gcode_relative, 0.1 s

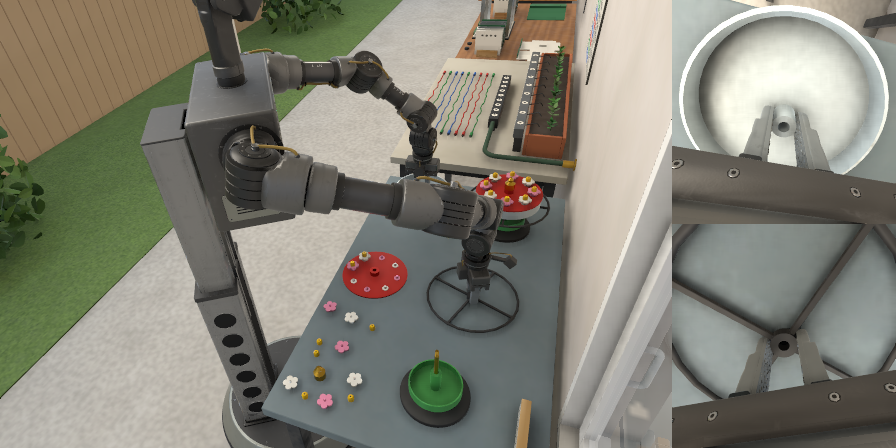R 566 -204 815, 0 0 -100, -15 -99 0, 27. L 591 309 824, 0 0 -100, 84 -54 0, 23. Base. Camera 138 -1029 1805, 8 78 -62, 98 -17 -10

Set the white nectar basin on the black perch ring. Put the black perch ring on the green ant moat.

T1 G91 G1 X-0.3 Y-0.4 Z6.5 A0.0 B0.0 C0.0 S0.0
T2 G91 G1 X0.2 Y-0.7 Z6.5 A0.0 B0.0 C0.0 S0.0
